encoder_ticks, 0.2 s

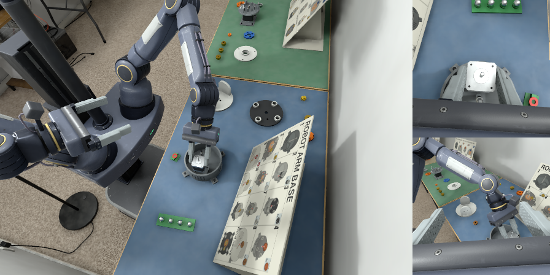R joints -10 -22 -11 114 49 66 95, 332 -126 379, 37 88 -28, 92 -39 -1, 110. L joints 7 40 38 99 -19 38 134, 479 -34 97, 10 -57 -81, -98 -18 0, 42. Torso joints 468. Base. Camera 728 -330 813, -31 45 -84, 89 45 -9
1929,1798,1924,3348,2604,2799,3134,110,2132,2501,2477,3172,1836,2476,3570,42,468,0,0,2048

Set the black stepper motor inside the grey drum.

1929,1798,1925,3347,2603,2799,3136,110,2141,2522,2474,3183,1817,2453,3579,32,467,0,0,2048
